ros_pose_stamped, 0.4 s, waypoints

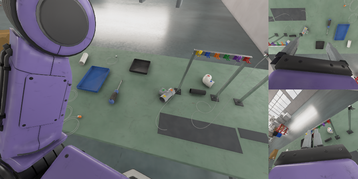R 532 -189 438, 93 22 -30, 8 -91 -40, 11. L 514 137 524, 0 0 -100, 0 100 0, 94. Base. Head 25 50. Camera 120 32 615, 58 27 -77, 42 -91 0
right_pose: {position: {x: 0.5317, y: -0.1892, z: 0.4378}, orientation: {x: -0.802, y: 0.084, z: -0.560, w: 0.193}}
right_gripper: {position: 0.0105}
left_pose: {position: {x: 0.5138, y: 0.1371, z: 0.5237}, orientation: {x: 0.000, y: 1.000, z: 0.000, w: 0.001}}
left_gripper: {position: 0.0940}
base: {forward: 0.0000, left: 0.0000, turn_left: 0.000}
head: {pan: 0.436, tilt: 0.872}

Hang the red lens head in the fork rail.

right_pose: {position: {x: 0.6488, y: -0.2354, z: 0.3468}, orientation: {x: -0.720, y: -0.057, z: -0.684, w: 0.103}}
right_gripper: {position: 0.0000}
left_pose: {position: {x: 0.5139, y: 0.1376, z: 0.5237}, orientation: {x: 0.000, y: 1.000, z: 0.000, w: 0.001}}
